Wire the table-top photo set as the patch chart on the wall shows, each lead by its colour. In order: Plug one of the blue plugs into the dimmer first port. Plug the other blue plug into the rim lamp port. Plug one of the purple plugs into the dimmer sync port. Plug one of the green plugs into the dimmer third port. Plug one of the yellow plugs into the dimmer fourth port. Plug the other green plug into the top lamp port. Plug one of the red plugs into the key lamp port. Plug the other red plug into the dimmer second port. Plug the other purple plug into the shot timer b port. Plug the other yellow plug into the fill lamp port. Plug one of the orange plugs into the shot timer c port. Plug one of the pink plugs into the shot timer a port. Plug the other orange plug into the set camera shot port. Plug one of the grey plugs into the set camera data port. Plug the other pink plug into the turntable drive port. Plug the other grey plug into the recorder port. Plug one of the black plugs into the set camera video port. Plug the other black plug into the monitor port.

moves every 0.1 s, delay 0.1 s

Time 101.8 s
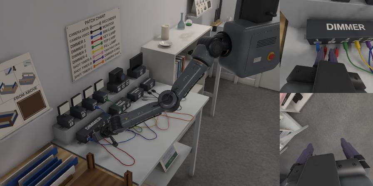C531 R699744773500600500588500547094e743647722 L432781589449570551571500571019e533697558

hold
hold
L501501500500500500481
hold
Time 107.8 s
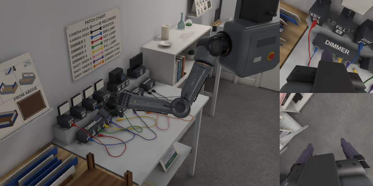C531 R699744773500600500588500547094e743646723 L434754596437576517525500597000e548704554

L511541505500499500500
L505540502
L502536501500500500500
L501528501
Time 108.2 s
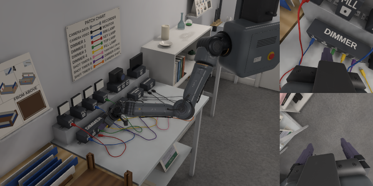C531 R699744773500600500588500547094e743646723 L438772598437576515523500597000e552708556

L501520500500500500520
L500512500
L500505500
hold
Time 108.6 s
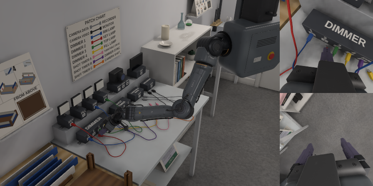C531 R699744773500600500588500547094e743646723 L438780598437576515523500597007e552709559

hold
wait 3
L500502500
L499504500500499500500
L500506500
